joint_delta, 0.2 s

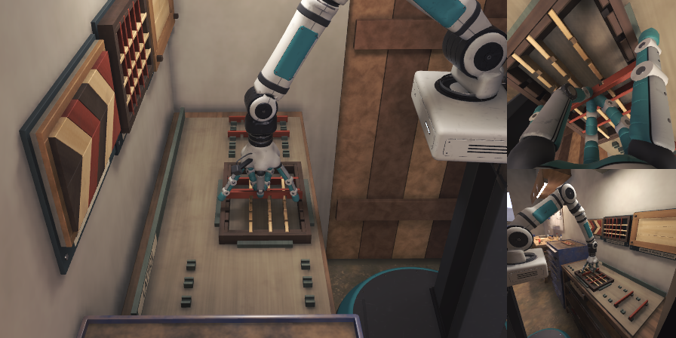R joints -14 44 107 0 29 99, 553 122 76, 0 0 -100, 9 -100 0, 3, tips 0 -10 146, 99 -32 141, 6 8 146, -6 8 146, -89 -29 145. Torso joints 746. Base. Camera 463 1218 881, 8 -83 -56, -100 -9 -1

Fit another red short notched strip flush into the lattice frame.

R502505497501498497512t500527478i500500500m487480483r514478481l499500500
